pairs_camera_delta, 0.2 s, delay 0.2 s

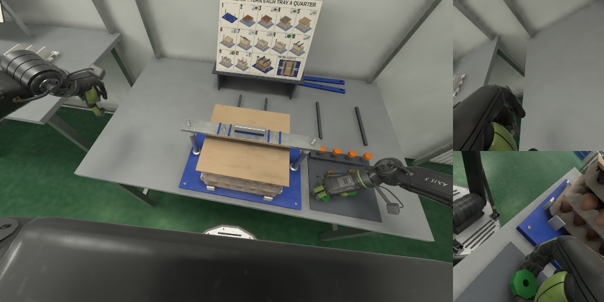R 376 171 679, -1 51 86, -100 -1 -1, 31, tips 15 25 124, 24 71 125, 6 70 125, -10 40 62, -21 40 56. L -390 -145 573, 0 51 86, 23 84 -49, 28, tips 16 -17 107, 16 -77 108, 7 -43 74, -10 -40 66, -21 -40 59. Base. Camera 1413, 0 -51 -86

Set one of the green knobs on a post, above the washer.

R: position x=+1 y=-20 z=-35 rotation rx=-0.1 ry=-0.3 rz=-0.4 grip=-15 thumb thumb_x=+2 thumb_y=+20 thumb_z=-5 index index_x=-1 index_y=-12 index_z=-3 middle middle_x=-1 middle_y=-11 middle_z=-4 ring ring_x=+0 ring_y=+0 ring_z=-4 little little_x=+0 little_y=+1 little_z=-3 | L: position x=+0 y=+0 z=+0 grip=+1 thumb thumb_x=+0 thumb_y=+0 thumb_z=+0 index index_x=+0 index_y=-1 index_z=+0 middle middle_x=+0 middle_y=+0 middle_z=+0 ring ring_x=+0 ring_y=+0 ring_z=+0 little little_x=+0 little_y=+0 little_z=+0 | base forward=+0 left=+0 turn_left=+0.0
